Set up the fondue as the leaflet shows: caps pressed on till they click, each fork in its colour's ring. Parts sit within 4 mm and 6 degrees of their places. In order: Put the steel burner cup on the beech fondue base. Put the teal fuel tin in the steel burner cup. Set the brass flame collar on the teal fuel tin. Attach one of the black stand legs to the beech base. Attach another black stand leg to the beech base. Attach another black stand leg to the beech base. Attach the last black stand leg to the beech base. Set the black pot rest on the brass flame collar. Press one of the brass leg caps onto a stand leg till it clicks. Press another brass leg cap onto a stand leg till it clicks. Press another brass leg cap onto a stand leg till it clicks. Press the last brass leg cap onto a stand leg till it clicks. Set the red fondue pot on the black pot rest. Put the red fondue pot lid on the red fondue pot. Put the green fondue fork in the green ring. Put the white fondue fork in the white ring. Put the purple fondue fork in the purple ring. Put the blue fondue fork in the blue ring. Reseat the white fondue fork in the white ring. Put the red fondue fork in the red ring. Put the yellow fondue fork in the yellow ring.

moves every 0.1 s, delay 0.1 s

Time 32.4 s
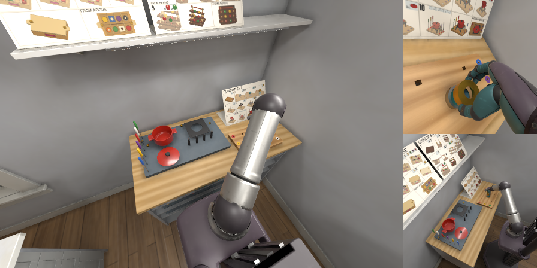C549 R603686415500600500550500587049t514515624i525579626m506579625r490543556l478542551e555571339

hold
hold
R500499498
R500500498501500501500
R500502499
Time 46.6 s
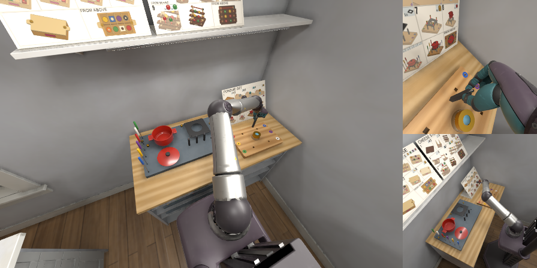C549 R601669434503600502584496554000t515537624i516558625m506545562r490538558l478542551e518591356

R533519506500517499500
R519516502
R509509500
hold
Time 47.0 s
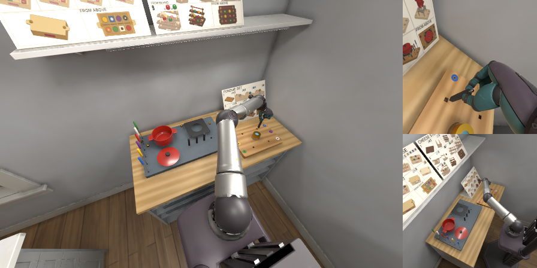C549 R613674436504600500593496536000t515537624i516558625m506545562r490538558l478542551e528605359

hold
hold
R500499499
R498500500
R496502501501499500500
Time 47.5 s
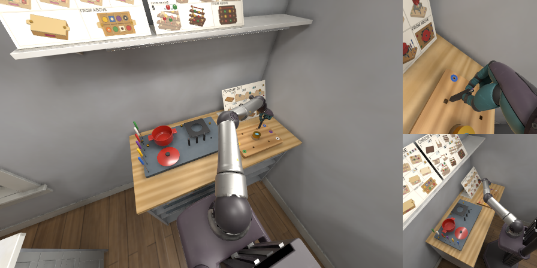C549 R614675436505600501594495534000t515537624i516558625m506545562r490538558l478542551e529606359

R495503501500498500500
R494503502500498500500
R494503502500497500500
R495503502
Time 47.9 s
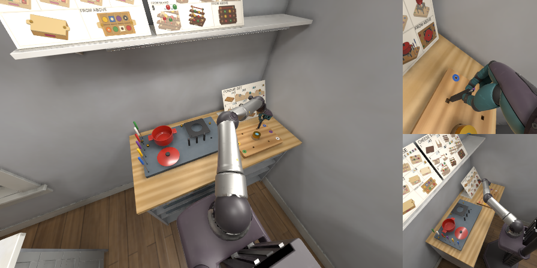C549 R613676437505600501593495536000t515537624i516558625m506545562r490538558l478542551e528607359

R496504501
R498505500
R499506499
R499506498
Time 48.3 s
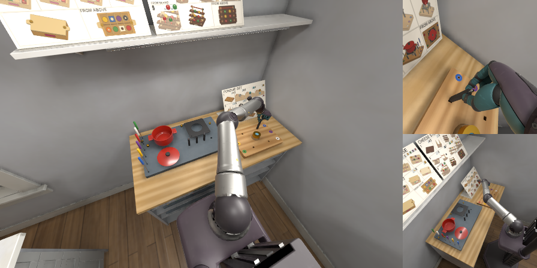C549 R612678438505600501593495538000t515537624i516558625m506545562r490538558l478542551e528608359

R500506498
R500506498
R500506498501500501500
R500506498
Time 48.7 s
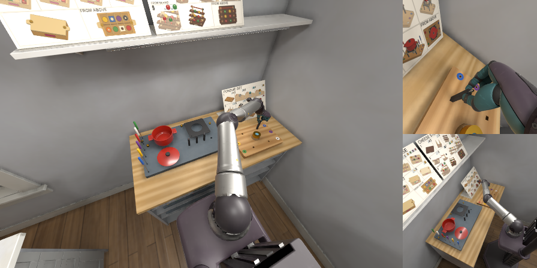C549 R612680438504600501593495538000t515537624i516558625m506545562r490538558l478542551e528609359

R501506498
R501506499
R500505499
R500505499
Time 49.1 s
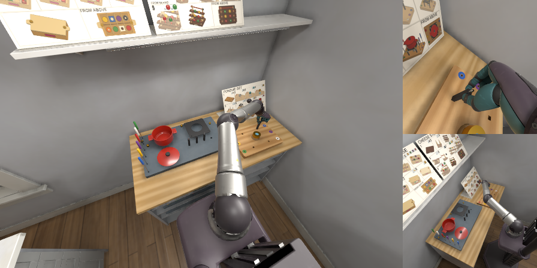C549 R612683438504600502593496538000t515537624i516558625m506545562r490538558l478542551e529610359

R500504498
R500504498
hold
hold
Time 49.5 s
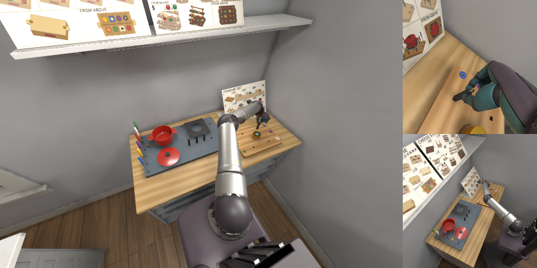C549 R612684438504600502593496538000t515537624i516558625m506545562r490538558l478542551e529611359

Rt503522492i504480492
R500503498t501511497i501490497
R500501499t499500500i498500500
R500492499t500496500i494506500e498499500
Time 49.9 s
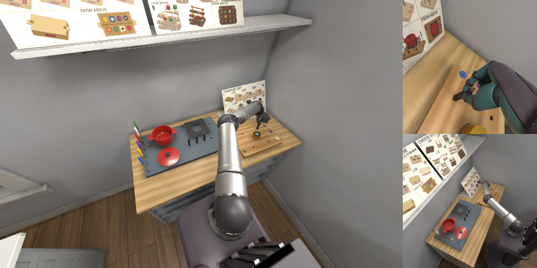C549 R612685438504600502593496538000t514539624i520555625m506545562r490538558l478542551e530611360

R500480497500499500500t501493500i497507500e496491500
R494468494500497500500t501486500i498516501m500499503r500500502l500499502
R484461491500493500500t500486500i497519500m500499504r500500503l501498503
R466463490500486501500i499511500m500499508r500502506l501498506
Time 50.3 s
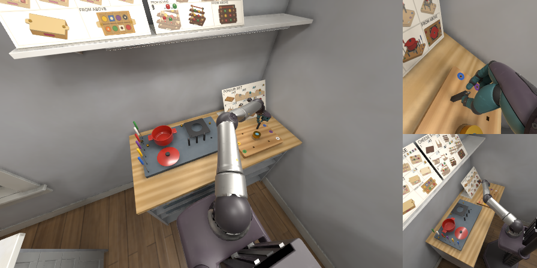C549 R612680438504600502592496539007t515532624i516563625m506545563r490538559l478542551e528608359

R452470487500480500500i500503500m500499508l500499503
R443478484499476500500m500499507
R439485483499475500500i500498500m500500504l500500502
R438490482499474500500r500501502
